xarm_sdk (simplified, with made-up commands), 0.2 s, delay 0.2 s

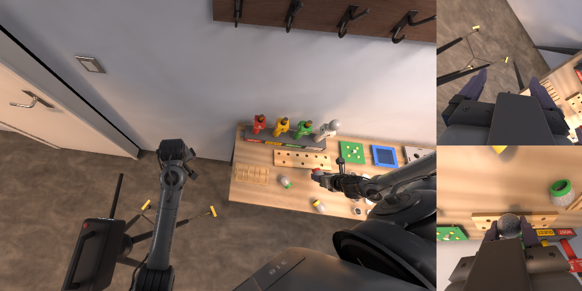R 108 -535 95, 36 -16 -92, 41 91 0, 46. L 462 -11 241, 12 0 -99, 0 -100 0, 94. Base. Camera 208 -29 967, 31 -19 -93, -53 -85 0
right.set_servo_cartesian([107.7, -535.0, 95.2, 179.8, 23.1, 155.9])
right.set_gripper_position(417)
left.set_servo_cartesian([461.9, -11.3, 240.8, 180.0, -7.0, -0.1])
left.set_gripper_position(850)
base.move(0.0, 0.0, 0.0)

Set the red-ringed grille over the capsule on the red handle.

right.set_servo_cartesian([149.6, -523.9, 132.3, 179.6, 12.6, 142.2])
right.set_gripper_position(383)
left.set_servo_cartesian([461.6, -11.6, 240.8, 180.0, -6.9, -0.1])
base.move(-0.1, -0.2, 0.0)
